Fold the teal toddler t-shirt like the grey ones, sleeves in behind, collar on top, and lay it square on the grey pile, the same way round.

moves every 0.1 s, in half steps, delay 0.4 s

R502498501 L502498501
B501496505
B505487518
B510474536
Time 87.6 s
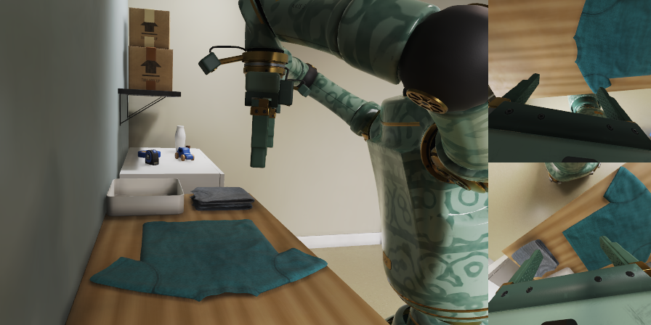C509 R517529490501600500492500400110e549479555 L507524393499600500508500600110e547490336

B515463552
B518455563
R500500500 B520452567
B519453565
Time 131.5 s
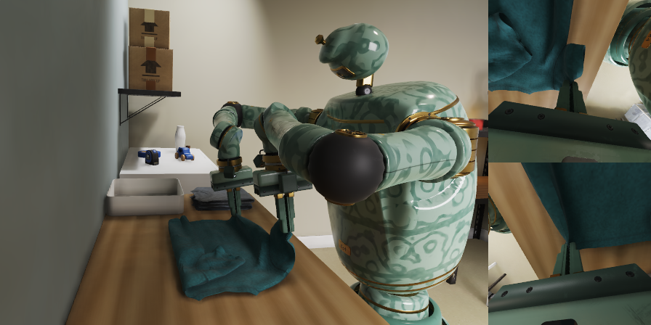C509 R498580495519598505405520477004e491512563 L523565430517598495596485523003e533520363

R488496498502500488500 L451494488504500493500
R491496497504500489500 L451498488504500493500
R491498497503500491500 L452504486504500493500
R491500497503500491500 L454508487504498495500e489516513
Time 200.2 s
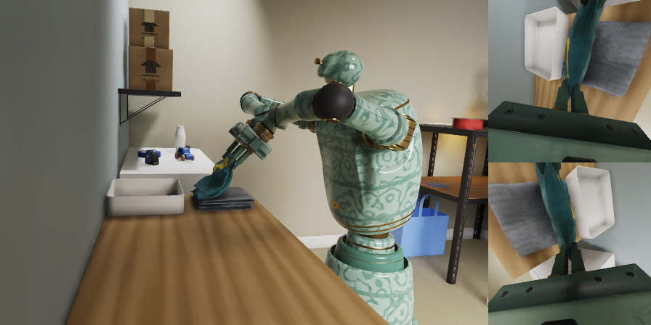C509 R485553565437573473427433486007e507500650 L491551534433575498574566513007e553499467

R508504503 L508504503
R511510504 L514510503499498502500
R517516506 L518516504
R520520504499498502500 L522522505
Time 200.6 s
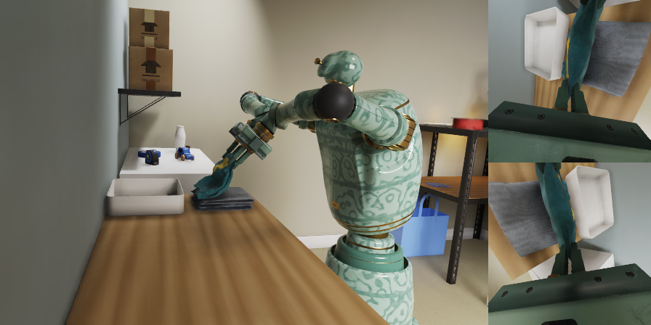C509 R485553566437573474427433486007e507500650 L491551534433575498574566513007e553499467

R523524506 L523526506499500502500
R523526506499498504500 L525526506499498504500e494504504
R523530506 L525528506
R523530506 L525528506
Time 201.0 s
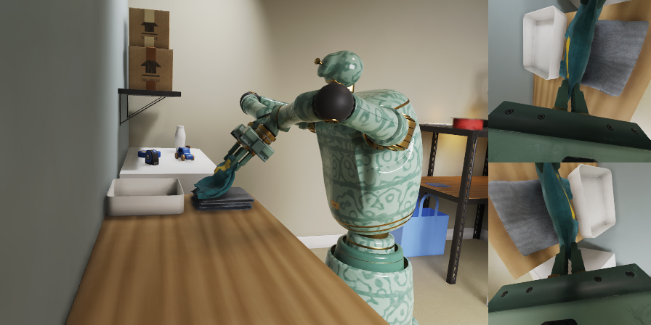C509 R488556566437573473427433486007e507502650 L494554535433574498573567514007e553500468

R523530506499500502500e499484483 L525530506499500502500
R523530506499498504500e506452470 L525530508501500504500
R522528505e508442463 L523528506501498504500
R522528505e513438454 L522526505
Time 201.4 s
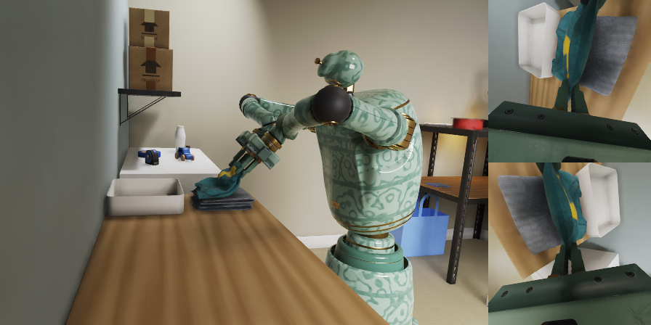C509 R492562567437572472429431485007e506505649 L499560536432573497572568514007e552502469

R520528503499498502500e520422433 L520526504499498502500
R520524503e538404411 L518524504499500504500
R518526504e544414405 L516524503
R511518504e556422401 L513516504499498502500
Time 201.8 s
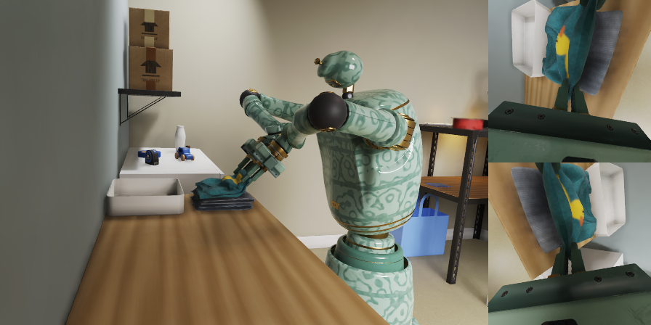C509 R497568568435571471430430485007e508494642 L504566537430572497571569515007e550506470

R512514502e570428391 L513514504
R507510504503500499500e579440396 L509512503
R503504503e552464437
hold
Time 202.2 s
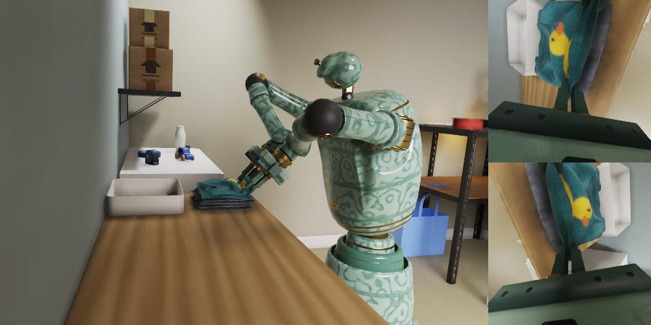C509 R500573569435570470431429485007e516477623 L507571537429571496570570515008e548509471

R501500503
hold
hold
hold
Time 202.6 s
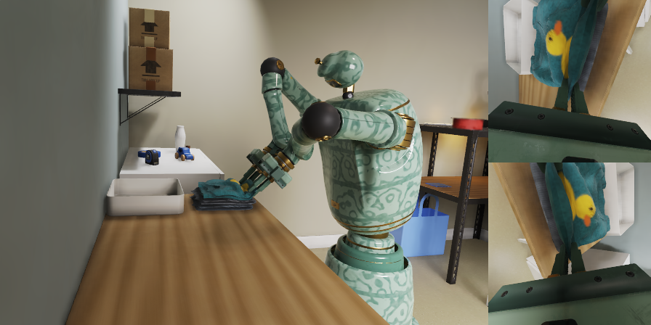C509 R501575569435570471431429484008e527468609 L509573538429571495569570515008e547510472

hold
hold
hold
hold
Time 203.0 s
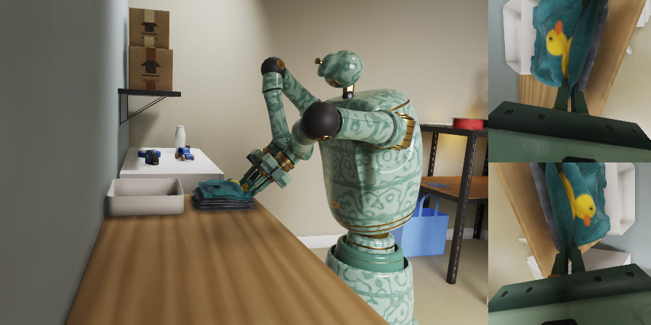C509 R501575569435570471431429484008e527468609 L509573538429571495569570515008e547511472

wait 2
R498494499501500498514
R497492501501500496528e491496527
R497490501501500490500e485496546
R497492501504500482508e483496558
R500492500506500477500e487494559
R508494503507500473507e491494552
R509490503508500471500e497490547
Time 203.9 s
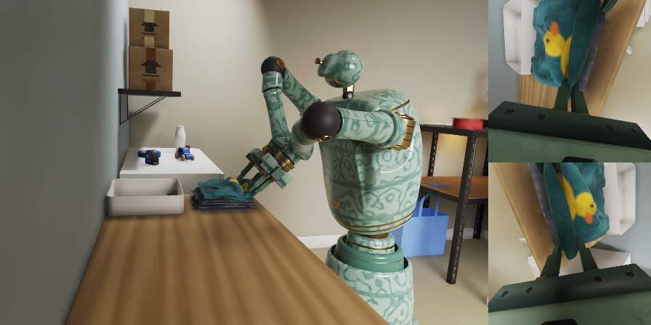C509 R501574569437572471429431484036e525468614 L509573538429571495569570515008e547511472

R509484503508500471500e500492544
R506476502507500473500e503490541
R504472501507500473504e503494537
R503472499503508480500e496502532
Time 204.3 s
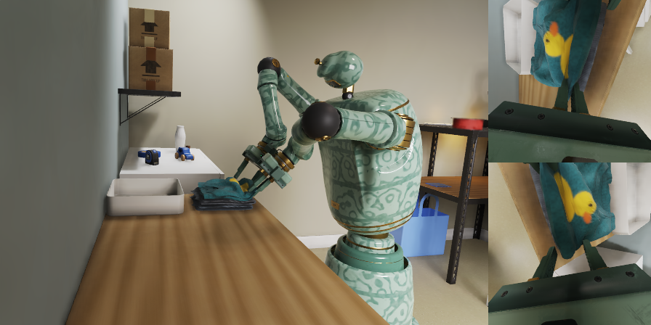C509 R501573570450583474418445481050e523467625 L509573538429571495569570515008e547510472

R501476498500516487503e489512526
R497480497500522494500e487514519
R493480496500524494505e487516515
R492478493498526493500e485518512
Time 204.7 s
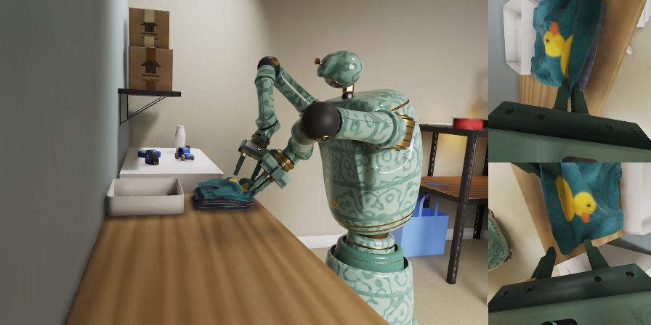C509 R502568570467592478409463480054e524465633 L509573538429571495569570515008e547511472

R491478491498526493504e484520509
R487480489498528493500e484522505
R485482487499528491503e484524499
R484482484499530491500e489516490
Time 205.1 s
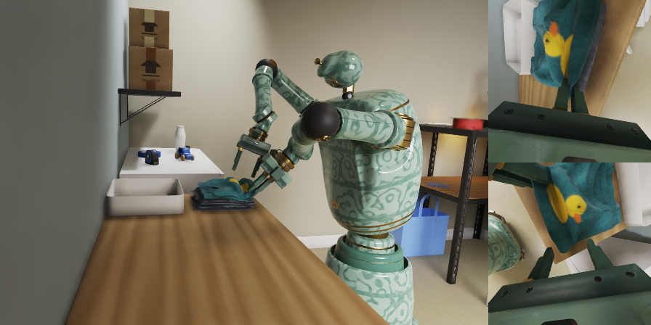C509 R501564569469594482405468495062e521469636 L509573538429571495569570515008e547510472

R484484484499530491505
R483484482498530493500
R481486481498532493504
R481488481499534491500
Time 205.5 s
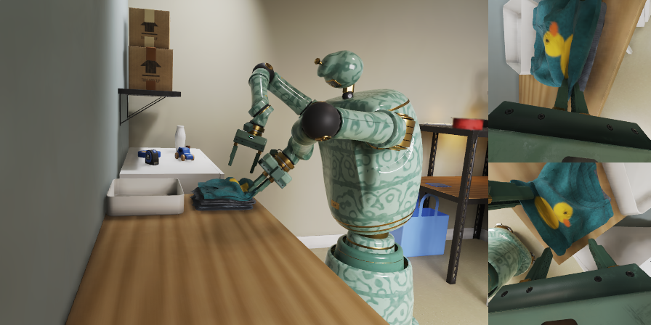C509 R498560566472595487404474515069e518473636 L509574538429571495570570515008e547511472

R479490480499532491503
R480490479499532491500
R480492479499532491505
R480494479499534491500
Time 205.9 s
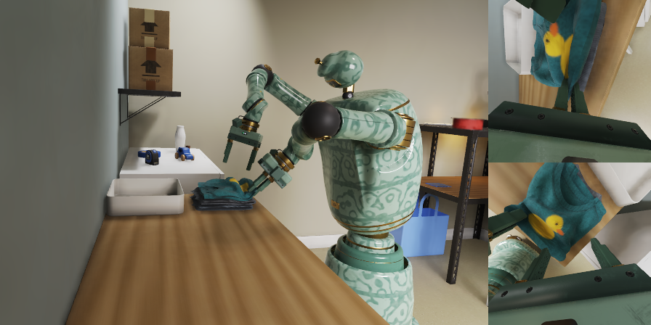C509 R494557563476597492409480537078e517474631 L509573538429571495569570515008e547511472

R480496479499534491503
R480496479498532493500
R480498477498532493505
R480500477499530491500
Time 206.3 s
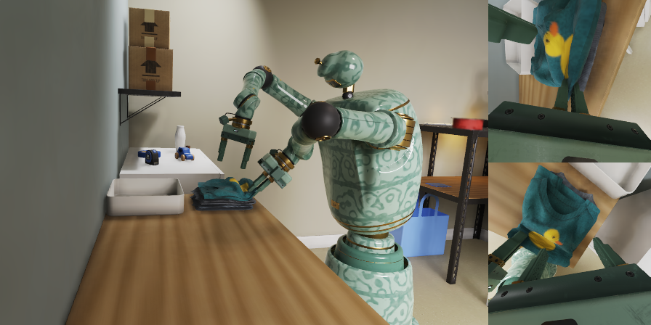C509 R489555558481598497419486557086e516476625 L509573538429571495569570515008e547511472

R482502479497530491504
R481504481498530493500
R483504482498530493503
R485506480498528493500
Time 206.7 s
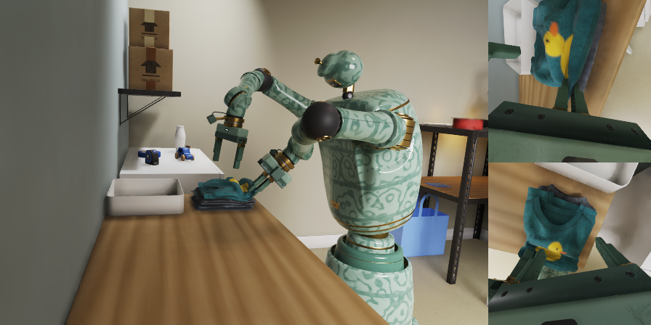C509 R485555554487599499434492575094e515480618 L509573538429571495569570515008e547510472

R487508481498526493505
R487510483498526493500
R488512485498524493504
R491514489500522494500
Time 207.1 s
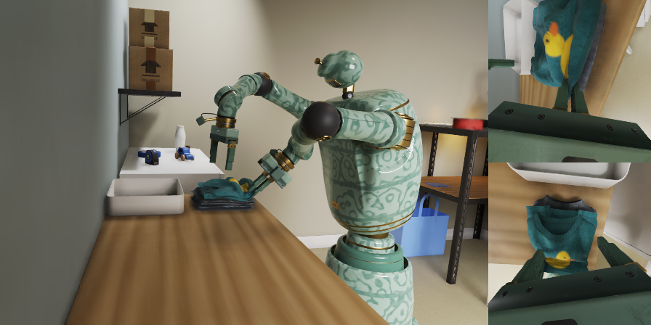C509 R481556550493600500452496588101e515484612 L509573538429571495569570515008e547510472

R493512489499520496500
R497508495499514497500
R501502498
hold
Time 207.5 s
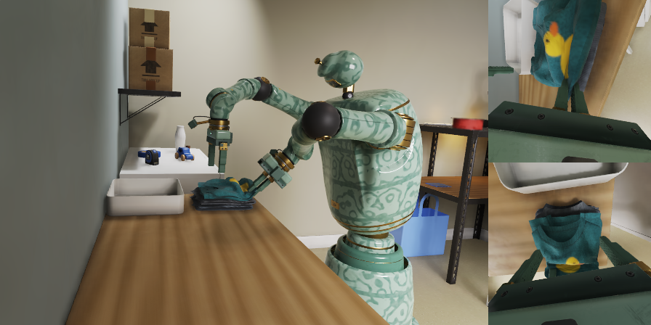C509 R478558546498600500468500595110e514490607 L509573538429571495569570515008e547511472

hold
R508502501
R515506501
R520512503
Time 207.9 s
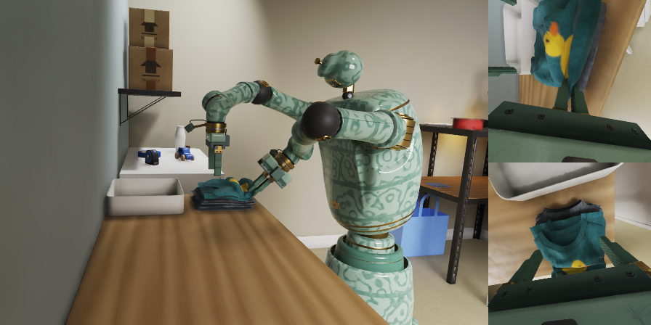C509 R477560545500600499476501597110e514491606 L509573538429571495569570515008e547511472

R525518502
R527524503
R525530502
R520534503
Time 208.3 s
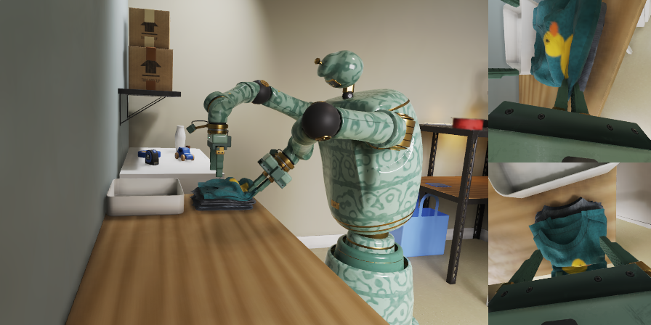C509 R480562545500600499476501597110e514491607 L509573538429571495569570515008e547511472

R516536501
R513536500
R508532501
R504526501
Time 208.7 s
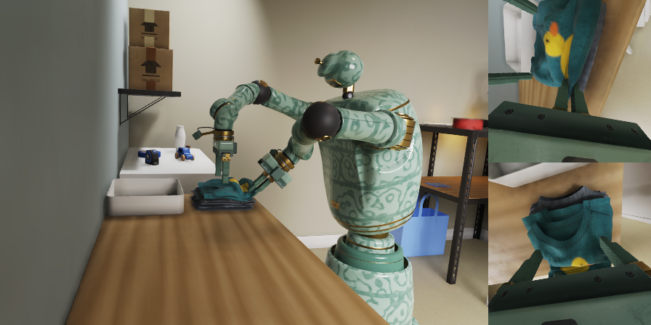C509 R484568545500600499476501597110e513492609 L509573538429571495569570515008e547511472

R502520501
R500512500
R500506500
R496502501
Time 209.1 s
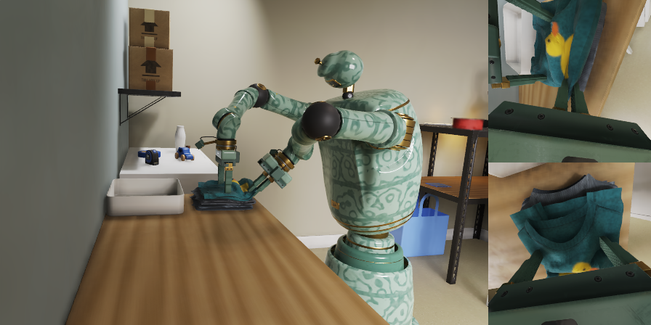C509 R486575546500600500476500597110e512495609 L509573538429571495569570515008e547511472

R494502500
R490500499
R488500498
R487500500
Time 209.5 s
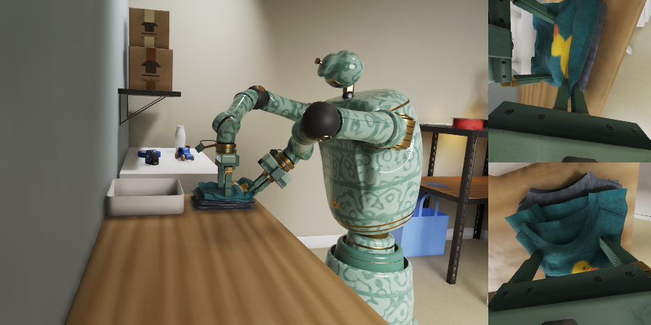C509 R485576545500600500476500597110e512496608 L509573538429571495569570515008e547511472

R487500500
R489498501
R490498499
R492500499
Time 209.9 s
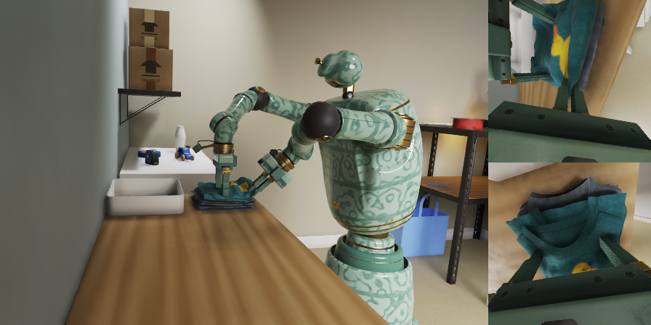C509 R483577545500600500476500597110e512497607 L509573538429571495569570515008e547511472

R496500501
hold
hold
hold
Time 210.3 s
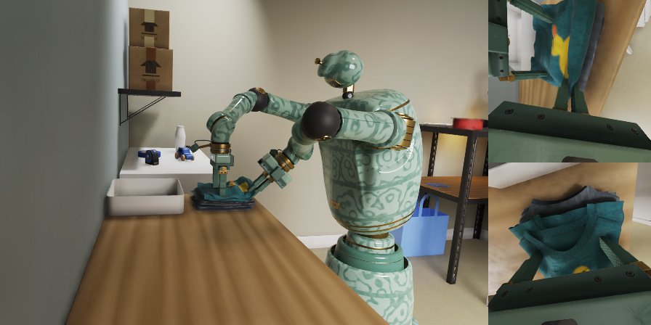C509 R481577545500600500476501597110e512498607 L509573538429571495569570515008e547511472

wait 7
R500500500
R500502500
R500504500
R500508500
R500510500
R500508500
R498506499
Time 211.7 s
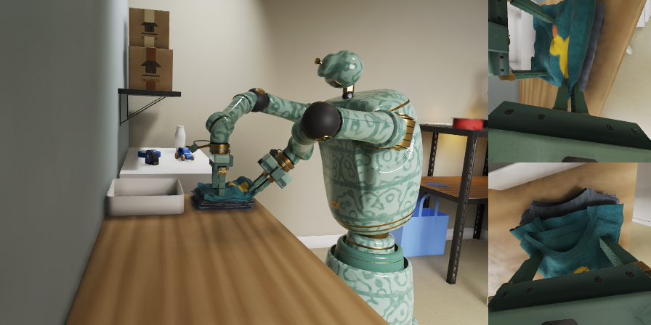C509 R481577545500600499476501597110e512499607 L509573538429571495569570515008e547511472

R496504501
R492504499
R489504501
R489502501
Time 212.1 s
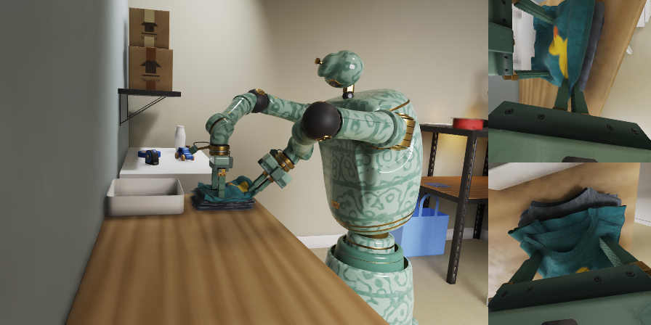C509 R481578545500600499476501597110e511500606 L509573538429571495569570515008e547511472

R490500499
R492502499
R492502499
hold
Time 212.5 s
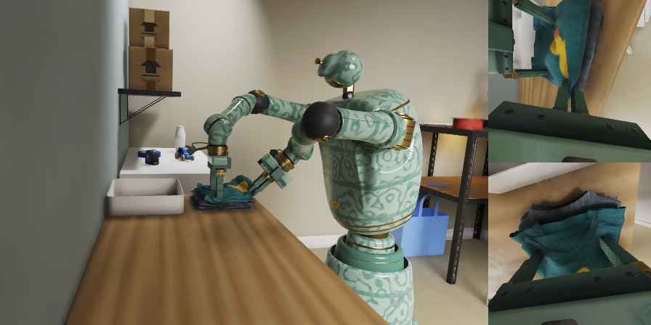C509 R479578545500600500476501597110e511501606 L508573538429571495569570515008e547511472

hold
R497502501
hold
hold
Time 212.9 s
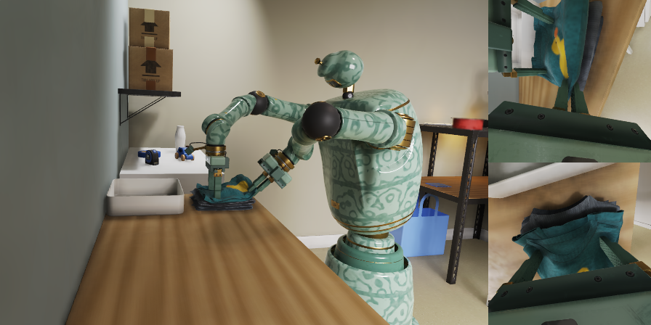C509 R477579545500600500476501597110e512501605 L509573538429571495569570515008e547511472

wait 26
R500492500
R502484501
R502476501
R504472499500498500493
R504478499500488500500
R504486499500478500495
